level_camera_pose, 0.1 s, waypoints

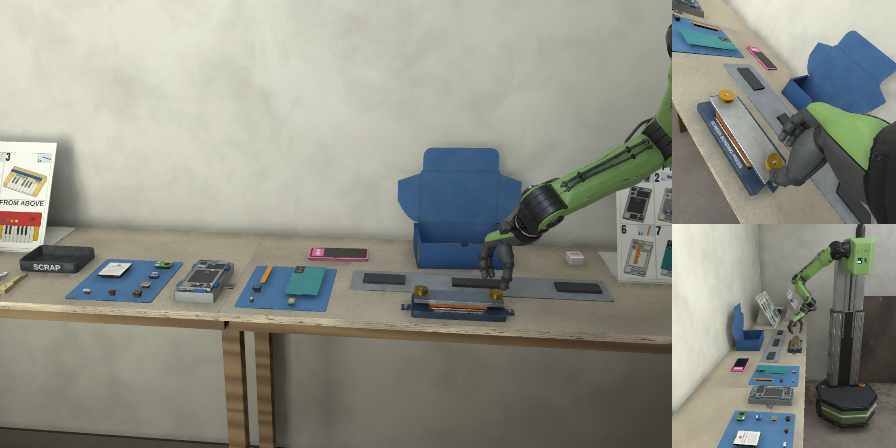R 342 593 1321, -3 100 1, -33 -2 94, 44, tips 15 17 125, 24 76 125, 6 77 125, -10 40 66. Base. Camera 675, 0 34 94, 100 0 0
R585648580497600501467498594044t500500500i500500500m500500500r500500500 B500500500

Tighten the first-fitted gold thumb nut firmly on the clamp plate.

Rr500500499 B576498469
